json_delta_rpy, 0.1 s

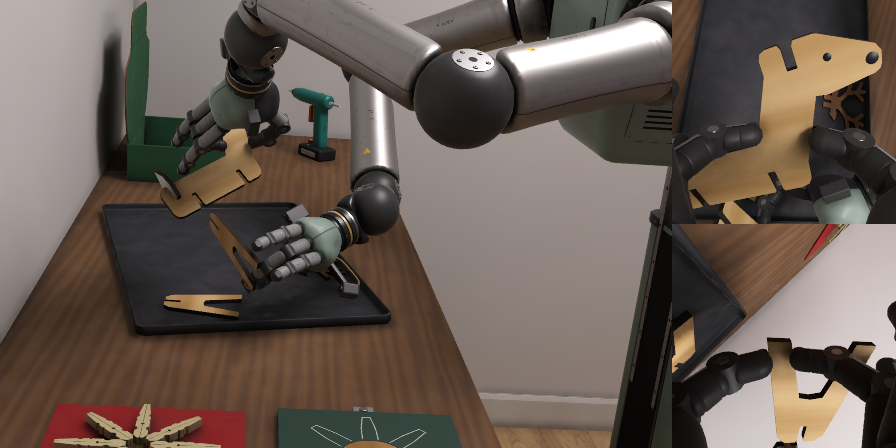R 576 133 74, 75 60 -28, -30 69 66, 10, tips 0 -17 129, 23 78 145, 0 11 132, -23 78 145. L 605 9 224, 7 -66 -75, -96 -24 11, 29, tips 0 25 130, 23 -79 145, 0 -22 131, -23 -79 145. Base. Camera 598 1364 554, -10 -95 -30, -99 8 8

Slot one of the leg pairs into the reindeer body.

{"right": {"position": {"x": 2.5, "y": -2.2, "z": 3.1}, "grip": 0.00}, "left": {"grip": 0.12}}
